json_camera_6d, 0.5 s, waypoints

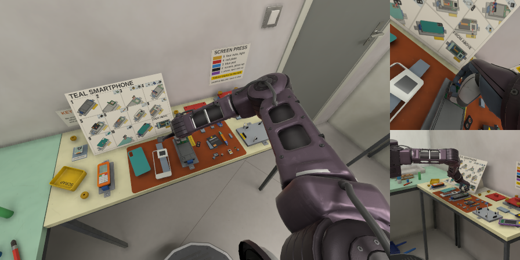R -79 38 706, 0 66 75, -30 -72 63, 2, tips 15 27 91, 16 47 91, 5 36 57, -8 35 50, -18 33 46. Base. Head -20 49. Camera 580, 0 -66 -75
{"arm": {"position": [-0.079, 0.038, 0.706], "rotation": [-0.955, 0.223, -0.195, -0.296, -0.717, 0.631], "gripper": 0.002, "thumb": [0.015, 0.027, 0.091], "index": [0.016, 0.047, 0.091], "middle": [0.005, 0.036, 0.057], "ring": [-0.008, 0.035, 0.050], "little": [-0.018, 0.033, 0.046]}, "base": [0.000, 0.000, 0.000], "head": [-0.352, 0.849]}

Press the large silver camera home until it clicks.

{"arm": {"position": [-0.079, 0.032, 0.699], "rotation": [-0.955, 0.223, -0.195, -0.297, -0.717, 0.631], "gripper": 0.016, "thumb": [0.014, 0.019, 0.090], "index": [0.015, 0.059, 0.091], "middle": [0.005, 0.036, 0.061], "ring": [-0.008, 0.034, 0.054], "little": [-0.018, 0.032, 0.049]}, "base": [0.000, 0.000, 0.000], "head": [-0.352, 0.849]}
